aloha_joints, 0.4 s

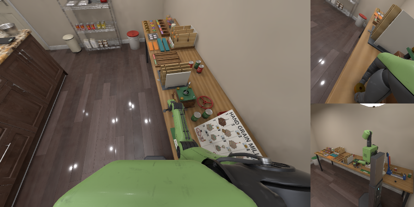R joints 14 -3 67 -44 -5, 561 -121 16, 0 0 -100, 100 8 0, 9, tips 15 29 124, 15 63 126, 7 45 62, -10 42 56. Torso joints 922. Base. Head 0 58. Camera 119 0 803, 53 0 -85, 0 -100 0
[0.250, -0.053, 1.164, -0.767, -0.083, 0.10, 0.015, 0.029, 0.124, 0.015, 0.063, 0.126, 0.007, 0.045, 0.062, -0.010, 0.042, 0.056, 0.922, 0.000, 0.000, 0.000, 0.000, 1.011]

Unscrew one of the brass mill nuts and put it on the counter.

[0.248, -0.053, 1.174, -0.776, -0.084, 0.13, 0.015, 0.027, 0.124, 0.015, 0.065, 0.126, 0.007, 0.045, 0.062, -0.010, 0.042, 0.056, 0.922, 0.000, 0.000, 0.000, 0.000, 1.011]
